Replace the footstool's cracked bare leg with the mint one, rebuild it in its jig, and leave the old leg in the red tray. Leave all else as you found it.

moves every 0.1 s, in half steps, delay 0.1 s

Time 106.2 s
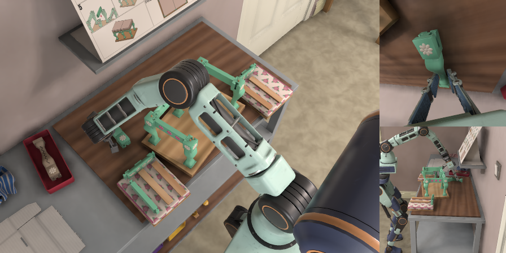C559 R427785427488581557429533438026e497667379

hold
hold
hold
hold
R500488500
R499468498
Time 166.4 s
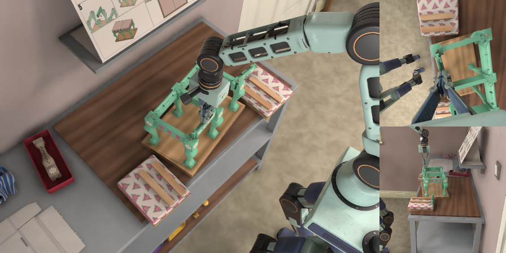C559 R514740405499600501419499558000e586626378

R494534487
hold
hold
R492540483494498499500
R491546482
R491544482
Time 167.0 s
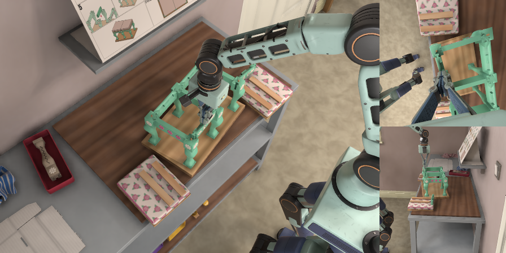C559 R514740405500600502419499558000e585627378

hold
hold
R494532487
R494532487
R494538487
R494542487
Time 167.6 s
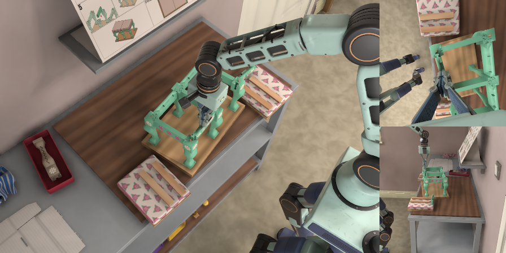C559 R513742404500600501419499558000e584627378

R494546487
R494548487
R494548487
R496544488
hold
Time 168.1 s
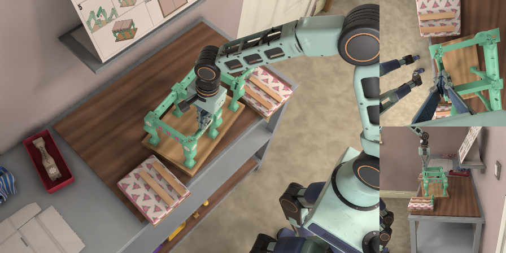C559 R513745403500600501418499558000e583628379

hold
R500526497
R501510502499500498528
R501490504
R504474505
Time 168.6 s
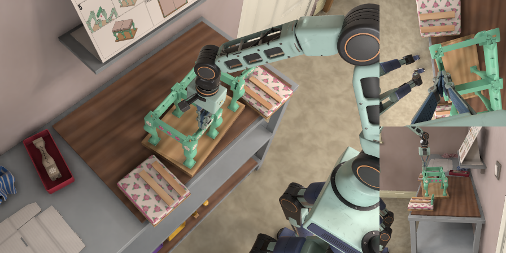C559 R513745403500600501418500558006e583628379

R506464508
R509464514
R520478538500502500500
R536492566500504500500
R550500591500508500500
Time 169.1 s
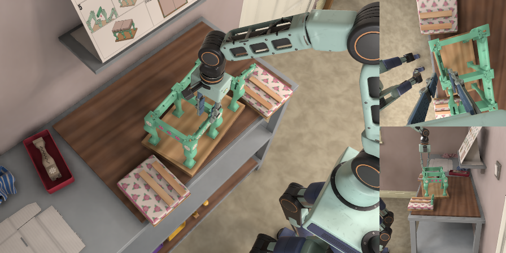C559 R517737409500600501419500558034e587626378

R559502604500508500500
R563502609500508500500
R562502612500510500500
R562502612500510500500
R561502610502508499500
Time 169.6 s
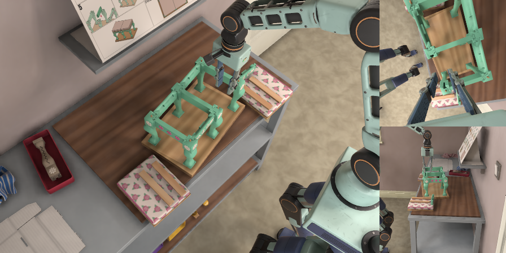C559 R533737438500600500424500565034e593627387

R562500612502508499500
R560502609502508499500
R559510604500508500500
R551520595501506502500
R543538578503504500500
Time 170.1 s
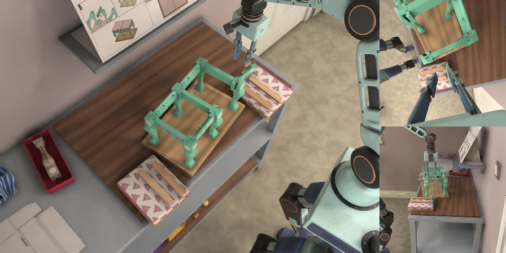C559 R550739467500600499429501570034e596634400

R532558559
R520582538
R511598520
R504592505
R500578500
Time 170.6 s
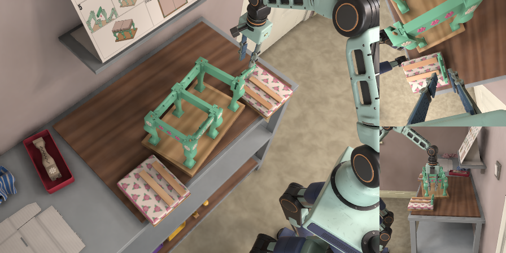C559 R556759479500600499430500571034e596645413

R500550500
R500526500
R499510498
hold
hold
